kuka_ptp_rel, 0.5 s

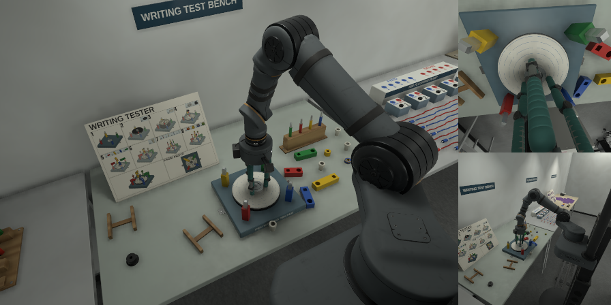R joints 36 -49 55 108 -5 20 -31, 536 -12 69, 0 0 -100, 63 -78 0, 53. Torso joints 861. Base. Camera -23 296 786, 70 -27 -66, -42 -90 -7

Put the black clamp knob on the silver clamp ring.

PTP_REL {A1 -0.32, A2 0.02, A3 -4.56, A4 1.66, A5 -0.86, A6 3.33, A7 -0.55}
GRIP(46.3)
